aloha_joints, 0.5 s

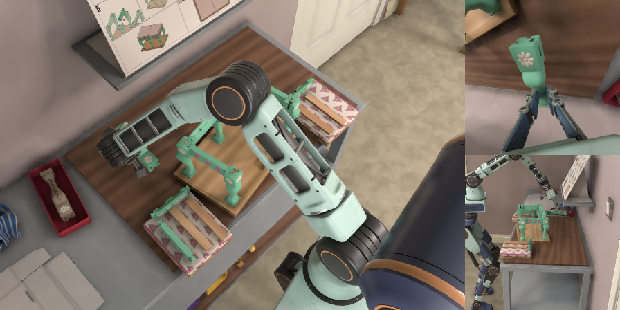R joints 11 52 28 93 94 -47 75, 684 -38 888, 44 -42 -79, 16 91 -39, 19. Torso joints 370. Base. Camera 64 385 1966, 28 -44 -85, -83 -56 2
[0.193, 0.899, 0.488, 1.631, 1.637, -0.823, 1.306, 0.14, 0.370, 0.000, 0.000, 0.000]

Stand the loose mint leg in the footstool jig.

[0.140, 0.669, 0.398, 1.993, 1.097, -0.783, 1.105, 0.00, 0.369, 0.000, 0.000, 0.000]
